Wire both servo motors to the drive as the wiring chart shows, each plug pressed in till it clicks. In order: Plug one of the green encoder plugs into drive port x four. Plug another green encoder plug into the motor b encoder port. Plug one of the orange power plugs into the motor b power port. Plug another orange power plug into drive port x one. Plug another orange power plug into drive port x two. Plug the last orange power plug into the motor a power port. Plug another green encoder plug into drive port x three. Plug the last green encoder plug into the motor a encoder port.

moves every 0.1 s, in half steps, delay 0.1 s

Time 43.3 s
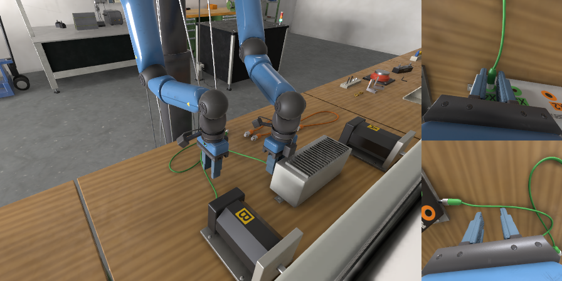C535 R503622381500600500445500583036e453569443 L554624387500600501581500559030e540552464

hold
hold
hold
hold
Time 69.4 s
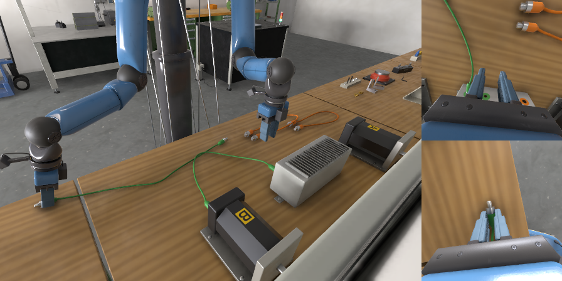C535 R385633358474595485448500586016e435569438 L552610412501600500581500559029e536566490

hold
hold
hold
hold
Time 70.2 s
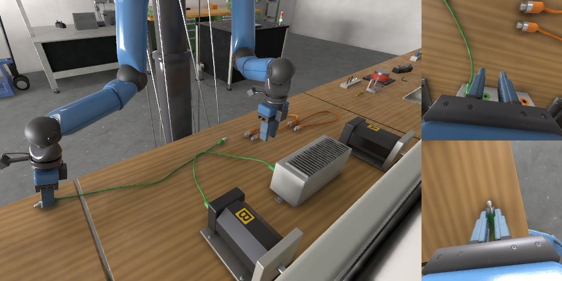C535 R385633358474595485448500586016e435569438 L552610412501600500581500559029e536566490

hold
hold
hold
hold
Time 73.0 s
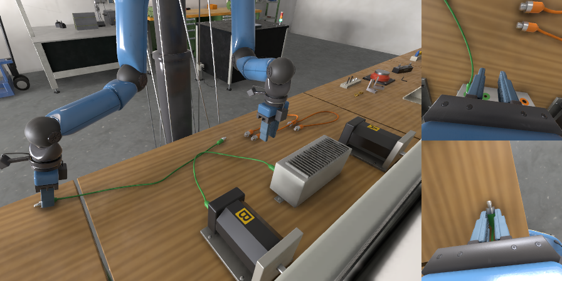C535 R385633358474595485448500586016e435569438 L552610412501600500581500559029e536566490

hold
hold
hold
hold
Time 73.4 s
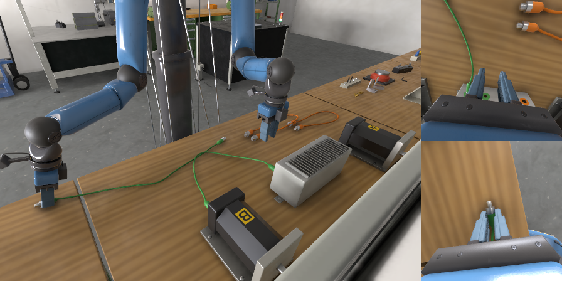C535 R385633358474595485448500586016e435569438 L552610412501600500581500559029e536566490

hold
hold
hold
hold
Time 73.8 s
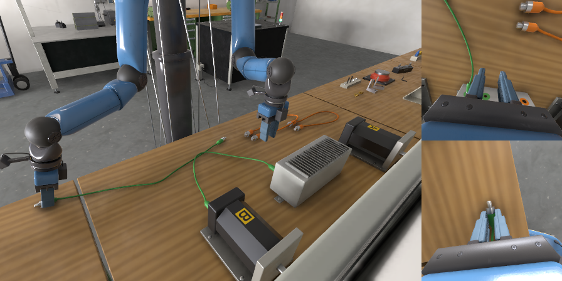C535 R385633358474595485448500586016e435569438 L552610412501600500581500559029e536566490

hold
hold
hold
R510498488 L482504512500510500503
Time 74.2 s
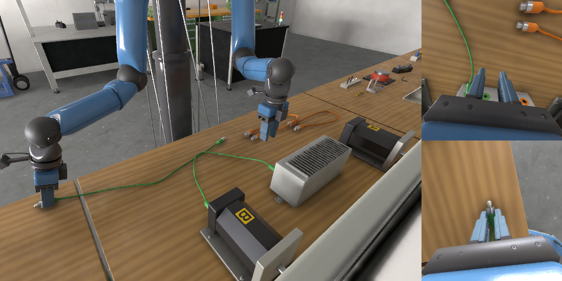C535 R385633358474595485448500586016e435569438 L552610412501600500581500559029e536566490

R520496474500502500500 L464508525500522500506
R525496466500504500500 L454510531500536500500
R525498464500504498500 L449512535500548500510
R524504470 L445514537500556502500
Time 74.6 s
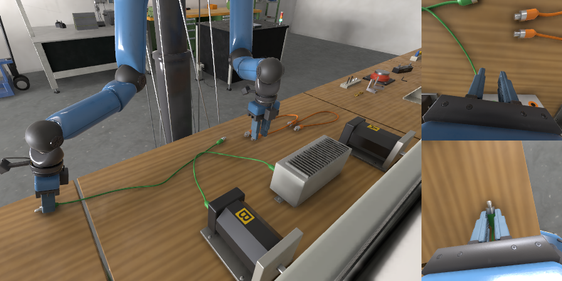C535 R390632352474596486450499587016e435568435 L544612417501600499591500541033e534567495

R518504478500502500518 L443512537500560502503
R510502488 L443512537500562500500
L445514537500562500500
L447514537500562500500
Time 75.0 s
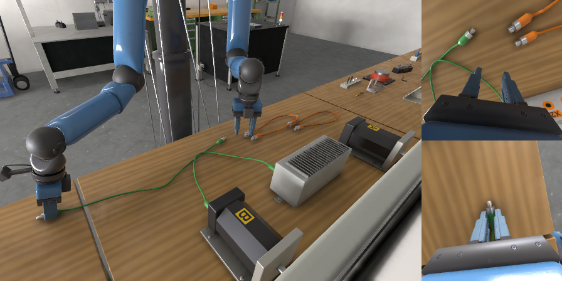C535 R393633348474596486451499587016e435567431 L532615426500600499600500496043e531569504

L445516537502562500500
L445520537502560500500
R500496500 L447530535500554502500
R500474500 L456544529500540502500
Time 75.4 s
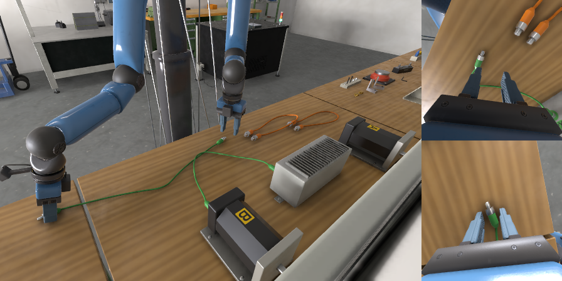C535 R393633348474596486451499587034e435567431 L519619434501600500587499452043e529570512

R502446502500502500500 L468558522500526500500
R514420512500510498500 L482556514500514500500
R532406525500518498500 L490544508500506502500
R563428545502528498500 L490530506
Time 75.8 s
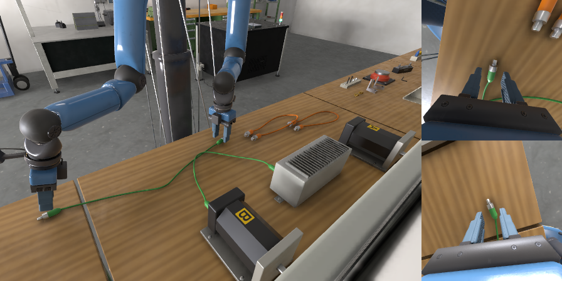C535 R395619350474596487456500590034e435567433 L513631438500600500577500437043e530570516

R587460563502536496500 L486518510500496500500
R599486570502542494500 L480508514500492500500
R601498572502548494500 L476502518498492500500
R601502572502552494500 L472500522500490500500
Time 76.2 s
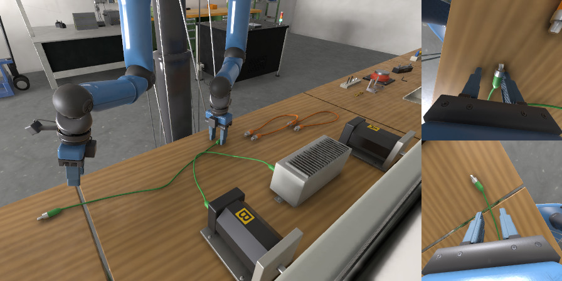C535 R414611363474597495482501598034e441570442 L510634440500600500579500439043e530570517

R601502572502552494500 L472500522500488500500
R599502570502554492500 L474498518500492502500
R599504568500556492500 L480496516500494502500
R599514568500558492500 L488480510
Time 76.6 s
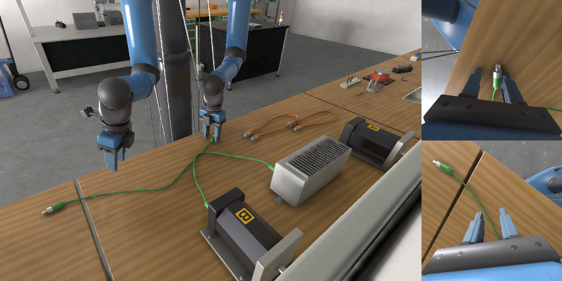C535 R435611379478598504522501598034e443570453 L504634444500600499583500445043e531570520

R599524568500560492500 L496458504
R597522566498560494500 L508438502
R597518566498560494500 L524426506500502500500
R597508564496562492500 L546430509500504500500
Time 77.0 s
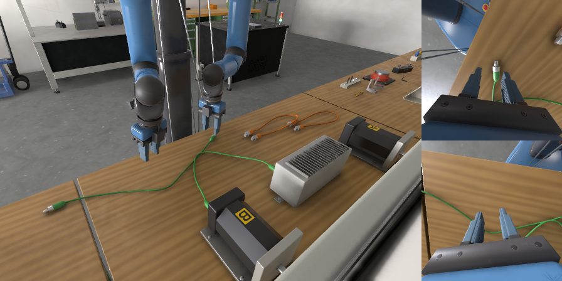C535 R456615393485598510561501579034e441570462 L504624446500600499584500445043e531570521

R597498564496562492497 L564440513502508500500
R597490564496562494500 L584460519502508498500
R597484564496562496500 L600480520500510498497
R597484564496560496500 L608494522500512500500
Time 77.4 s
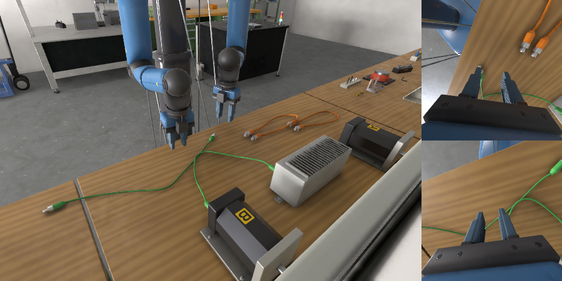C535 R475615406493599511588501548031e436570466 L517613448499600499581500442043e532570526

R597486564496560496500 L610498522500512500500
R597492562496560496500 L608500522500512498500
R599498562494558496500 L608502522500512496495
R599502564494556498500 L610502522500512496500
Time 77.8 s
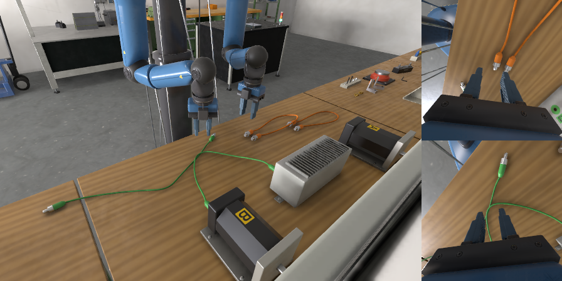C535 R498612421499600507600501500031e434570462 L543612454498600499575501434035e528570531

R599502566496556500500 L612500522502512498500
R601500566498554498500 L612502522502512498500
R603502566498550498500 L610504522500510498497
R603510568496546500500 L606508522500510498500
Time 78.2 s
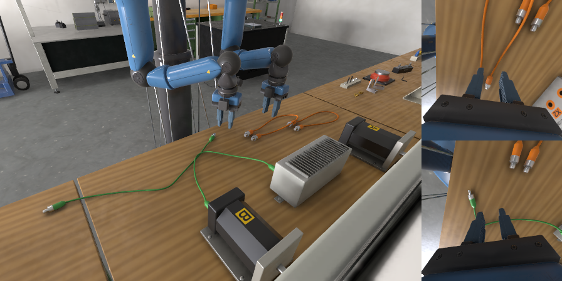C535 R517612434501600503594500465031e442570455 L564612458499600500570501428035e526570526

R599520568498542502500 L598510522500510498500
R589532561498536500500 L588512519502508498500
R573538549498528500500 L576514515
R551534535500518500500 L558514511500502498500
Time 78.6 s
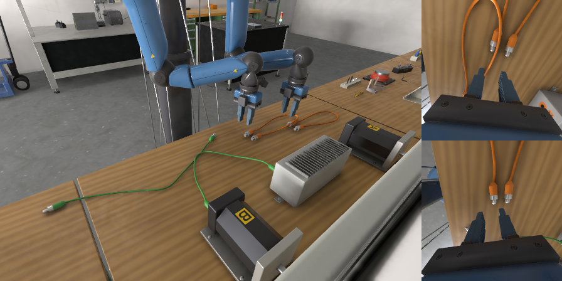C535 R539617449500600499577500436031e458569453 L587614463499600500564501424032e530570518

R532526523502510500500 L538512507500502498500
R516516512 L520506504
R504504504500502498500
hold
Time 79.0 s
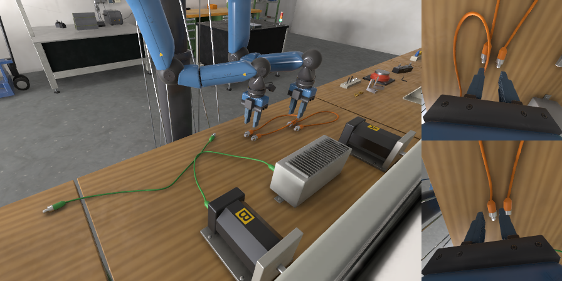C535 R546622453499600500572500431031e466568454 L595617465499600500564500423032e534570515

hold
R500516500500502500500
R500534500
R500544500502502500500
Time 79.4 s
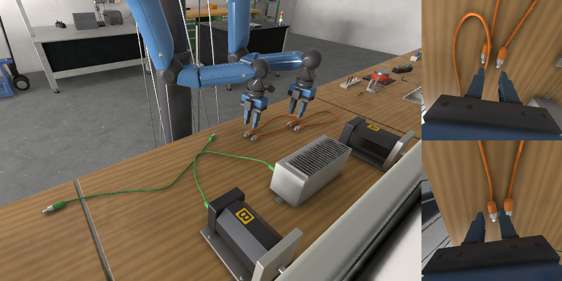C535 R545624453500600500571500430031e466568454 L595616465499600500564500423032e534570515

R500544500
R500536498500502498500
R500526500
R498514500
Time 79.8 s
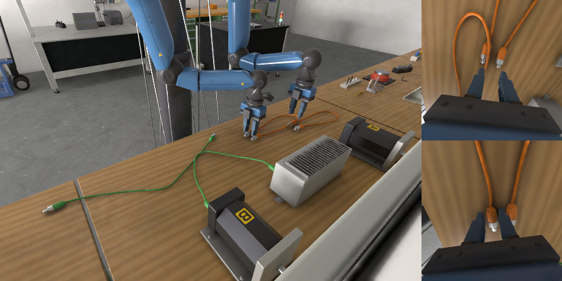C535 R545633453500600500570500429031e466568454 L595616465499600500564500423032e534570515

hold
R500500500
R500500500500500500469
hold
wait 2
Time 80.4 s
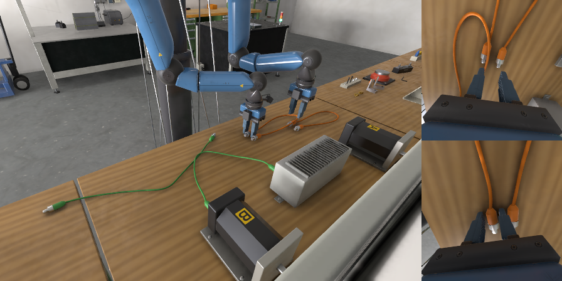C535 R545634453500600500570500429031e465568454 L595616465499600500564500423032e534570515

hold
hold
hold
hold
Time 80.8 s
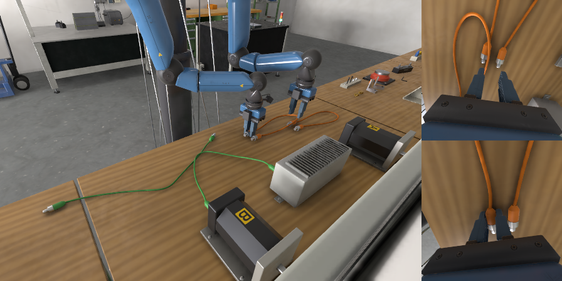C535 R545634453500600500570500429020e465568454 L595616465499600500564500423032e534570515

hold
hold
hold
hold
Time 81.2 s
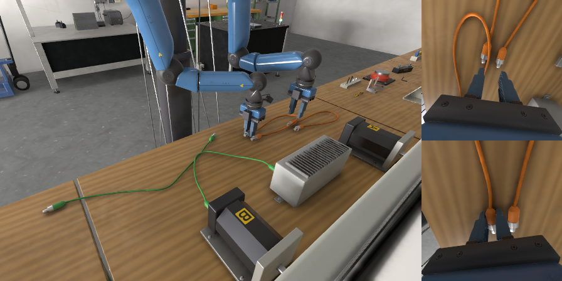C535 R545634453500600500570500429020e465568454 L595616465499600500564500423032e534570515

R490484496500498500500 L476496490
R476470490500494500500 L450492479500502498506
R458472483500482500500 L419488465
R444480477500470500500 L397484456500500500509
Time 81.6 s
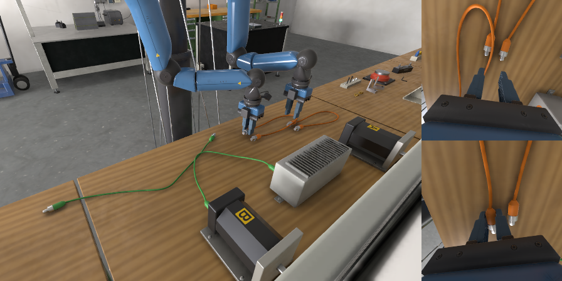C535 R542630452501600500573500432020e463568454 L587615462500600500563500422033e532570517

R438486475500462502500 L387492452
R436492473500458502500 L387506452
R442496475500460500500 L401522458
R450498479500466500500 L419534465
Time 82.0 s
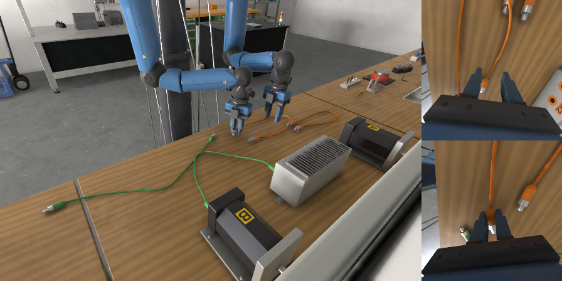C535 R528627446500600501590500456020e450570454 L563615451501600500563500422041e529570521

R460500483498476502500 L444534475
R470500488498484502500 L464526485
R484500494500492500500 L482514492
hold
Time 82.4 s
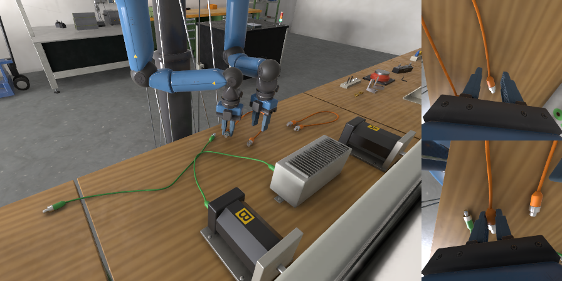C535 R520627443500600500596500471020e442570455 L552621446500600500563500423041e529570522

L500500500500502500500
hold
hold
hold
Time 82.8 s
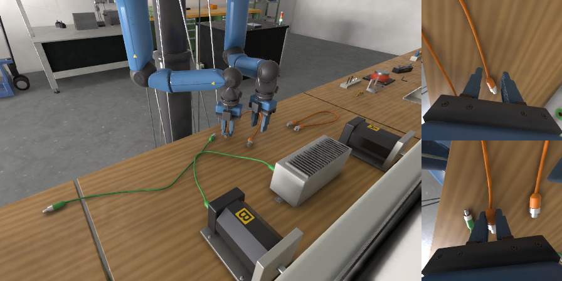C535 R520627442500600500596500471020e441570455 L552622446500600500563500422041e529570522

hold
hold
hold
hold
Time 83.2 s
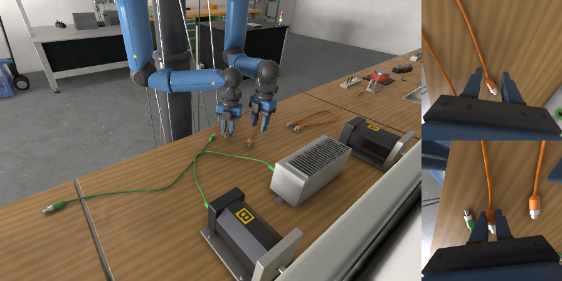C535 R520627442500600500596500471020e441570455 L552622446500600500563500422041e529570522

hold
hold
hold
R474500504 L492500492500484500505
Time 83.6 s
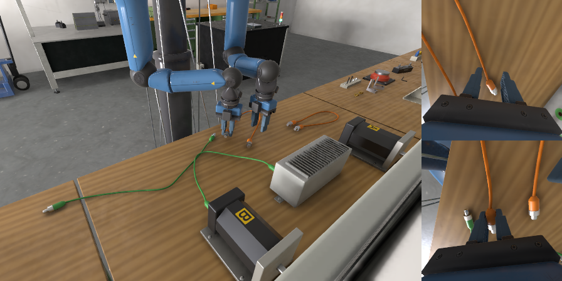C535 R520627442500600500596500471020e441570455 L552622446500600500563500422041e529570522

R452500511 L484500482500468500512
R448498513 L478498474500450500500
R456498511 L474498472500436500513
R476500504 L474500474498436500500
